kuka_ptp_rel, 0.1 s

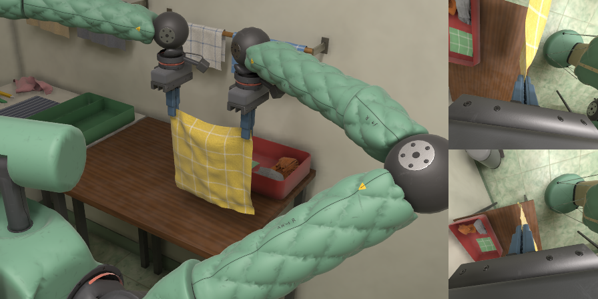R joints 140 45 -108 115 -51 93 -24, 580 -155 350, 0 1 -100, -100 -1 0, 2. L joints 153 31 -123 113 -40 79 153, 576 65 351, 0 0 -100, -100 -2 0, 2. Torso joints 456. Camera -357 -710 903, 73 48 -48, 56 -83 2

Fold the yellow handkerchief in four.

R: PTP_REL {A1 0.00, A2 -0.07, A3 0.04, A4 -0.05, A5 0.04, A6 0.01, A7 0.03}
R: GRIP(2.9)
L: PTP_REL {A1 0.02, A2 0.05, A3 -0.01, A4 0.02, A5 -0.01, A6 0.03, A7 -0.02}
L: GRIP(2.9)
